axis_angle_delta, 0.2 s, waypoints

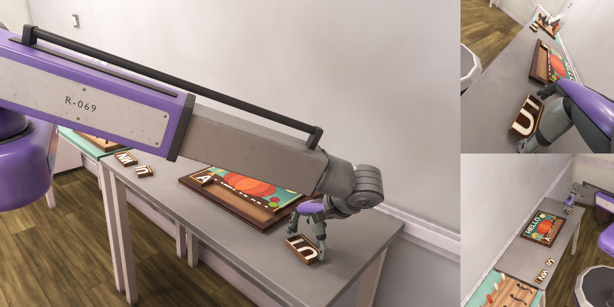R 651 -120 762, 0 0 -100, -8 100 0, 93, tips 15 -7 122, 24 100 120, 7 101 123, -9 31 78, -18 32 70. Base. Camera 230 -632 1258, 36 84 -40, 92 -39 2

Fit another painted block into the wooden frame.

position: 0.0 0.0 -1.3; rotation: -0.22 -0.33 -0.92 0.5; gripper: 8.1; thumb: 0.0 0.6 0.0; index: 0.0 -0.5 0.1; middle: 0.0 -0.8 0.0; ring: 0.0 0.0 0.0; little: 0.0 -0.1 0.0
base: 0.0 -0.1 0.0
